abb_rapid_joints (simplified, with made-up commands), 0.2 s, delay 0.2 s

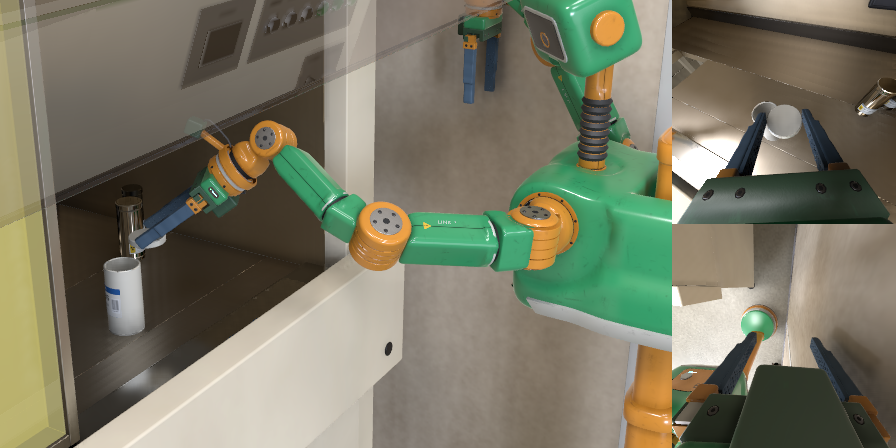R joints 155 -1 147 43 16 115 157, 346 -252 1189, 0 0 -100, 0 -100 0, 80. L joints 96 50 -62 64 -134 77 36, 565 407 1109, 71 37 -60, 48 -88 1, 52. Torso joints 766. Camera -420 1545 1734, 47 -79 -38, -86 -51 0
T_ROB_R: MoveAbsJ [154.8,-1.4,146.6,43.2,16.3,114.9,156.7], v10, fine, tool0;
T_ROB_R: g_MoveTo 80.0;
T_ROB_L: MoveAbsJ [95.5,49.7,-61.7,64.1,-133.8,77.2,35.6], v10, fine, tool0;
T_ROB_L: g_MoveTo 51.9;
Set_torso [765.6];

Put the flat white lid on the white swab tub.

T_ROB_R: MoveAbsJ [154.8,-1.4,146.5,43.3,16.3,114.9,156.6], v10, fine, tool0;
T_ROB_L: MoveAbsJ [95.4,47.4,-61.0,47.6,-131.9,67.0,24.6], v400, fine, tool0;
T_ROB_L: g_MoveTo 42.0;
